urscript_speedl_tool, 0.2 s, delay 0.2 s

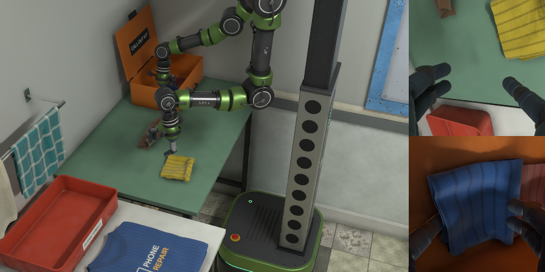R -162 1358 2143, 14 91 38, 31 -41 86, 71, tips 0 -45 145, 12 43 147, -12 43 147. L -161 1244 1575, -36 88 30, 68 47 -56, 62, tips 0 40 146, 12 -39 147, -12 -39 147. Base. Camera 1401, 1 60 80, 100 -1 0

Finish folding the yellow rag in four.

speedl(in_tool([-0.003, 0.003, -0.006, 0.00, 0.00, 0.00]), a=5) # right
rq_move(81) # right
set_thumb([0.000, -0.017, 0.000]) # right
set_index([0.000, 0.015, -0.002]) # right
set_middle([0.000, 0.015, 0.000]) # right
speedl(in_tool([0.000, 0.000, 0.000, 0.00, 0.00, 0.00]), a=5) # left
rq_move(130) # left
set_thumb([0.000, 0.000, 0.000]) # left
set_index([0.000, 0.000, 0.000]) # left
set_middle([0.000, 0.000, 0.000]) # left
set_base([0.000, 0.000, 0.00])
